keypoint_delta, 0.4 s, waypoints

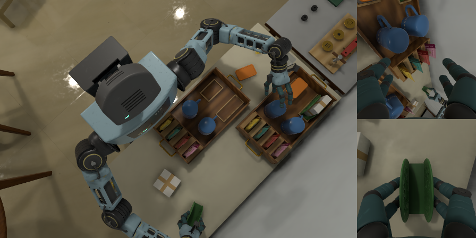R 53 1193 -291, 20 89 41, 89 0 -45, 44, tips 19 -30 131, 19 30 131, -19 29 131, -19 -29 131. L 416 1027 250, 21 71 -67, 28 -70 -65, 94, tips 19 55 131, 19 -55 131, -19 -55 131, -19 55 131. Base. Camera 2021, -1 99 15, 100 1 0

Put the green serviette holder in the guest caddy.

R507452505515501493488501506t500508499i500487497m500489498r500510498 L500500500t500501500i500500500m500500500r500500500 B500500500
